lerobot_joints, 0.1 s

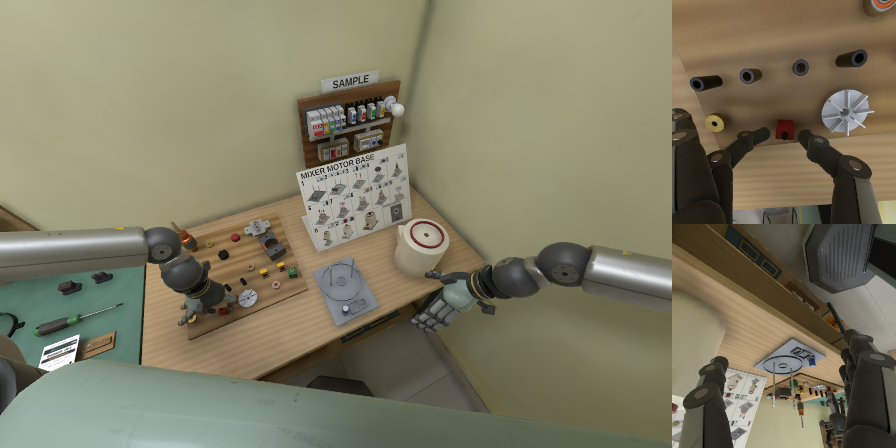R joints 92 70 -124 125 -37 -4 -29, 400 -206 947, 11 46 -88, -97 25 1, 126, tips 0 -75 145, 23 74 147, 0 74 147, -23 74 146. L joints 84 74 -123 120 -57 -21 -120, 332 379 868, 0 3 -100, 32 -95 -3, 31, tips 0 25 145, 23 -101 131, 0 -24 146, -23 -100 132. Torso joints 850. Base. Head 7 51. Camera 130 9 1571, 62 7 -78, 11 -99 0
{"right_j1.pos": 92.4, "right_j2.pos": 69.5, "right_j3.pos": -124.3, "right_j4.pos": 125.3, "right_j5.pos": -36.9, "right_j6.pos": -4.1, "right_j7.pos": -28.9, "right_grip.pos": 100, "right_thumb_x.pos": 0.0, "right_thumb_y.pos": -75.5, "right_thumb_z.pos": 144.7, "right_index_x.pos": 23.0, "right_index_y.pos": 73.9, "right_index_z.pos": 146.6, "right_middle_x.pos": 0.0, "right_middle_y.pos": 73.7, "right_middle_z.pos": 146.6, "right_ring_x.pos": -23.0, "right_ring_y.pos": 74.1, "right_ring_z.pos": 146.3, "left_j1.pos": 83.6, "left_j2.pos": 73.9, "left_j3.pos": -123.0, "left_j4.pos": 120.3, "left_j5.pos": -56.7, "left_j6.pos": -21.3, "left_j7.pos": -120.3, "left_grip.pos": 25, "left_thumb_x.pos": 0.0, "left_thumb_y.pos": 25.3, "left_thumb_z.pos": 144.7, "left_index_x.pos": 23.0, "left_index_y.pos": -100.8, "left_index_z.pos": 130.9, "left_middle_x.pos": 0.0, "left_middle_y.pos": -23.7, "left_middle_z.pos": 146.2, "left_ring_x.pos": -23.0, "left_ring_y.pos": -99.9, "left_ring_z.pos": 131.6, "t1.pos": 849.9, "forward.pos": 0.0, "left.pos": 0.0, "turn_left.pos": 0.0, "pan.pos": 6.6, "tilt.pos": 51.0}

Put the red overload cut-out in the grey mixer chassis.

{"right_j1.pos": 92.4, "right_j2.pos": 69.6, "right_j3.pos": -124.3, "right_j4.pos": 125.4, "right_j5.pos": -36.9, "right_j6.pos": -4.1, "right_j7.pos": -29.0, "right_grip.pos": 100, "right_thumb_x.pos": 0.0, "right_thumb_y.pos": -75.9, "right_thumb_z.pos": 144.5, "right_index_x.pos": 23.0, "right_index_y.pos": 74.4, "right_index_z.pos": 146.7, "right_middle_x.pos": 0.0, "right_middle_y.pos": 74.5, "right_middle_z.pos": 146.3, "right_ring_x.pos": -23.0, "right_ring_y.pos": 73.6, "right_ring_z.pos": 146.2, "left_j1.pos": 82.5, "left_j2.pos": 73.3, "left_j3.pos": -123.3, "left_j4.pos": 119.4, "left_j5.pos": -55.2, "left_j6.pos": -21.7, "left_j7.pos": -121.0, "left_grip.pos": 25, "left_thumb_x.pos": 0.0, "left_thumb_y.pos": 25.3, "left_thumb_z.pos": 144.6, "left_index_x.pos": 23.0, "left_index_y.pos": -103.1, "left_index_z.pos": 128.6, "left_middle_x.pos": 0.0, "left_middle_y.pos": -23.7, "left_middle_z.pos": 146.1, "left_ring_x.pos": -23.0, "left_ring_y.pos": -103.3, "left_ring_z.pos": 128.3, "t1.pos": 849.9, "forward.pos": 0.0, "left.pos": 0.0, "turn_left.pos": 0.0, "pan.pos": 6.6, "tilt.pos": 51.0}
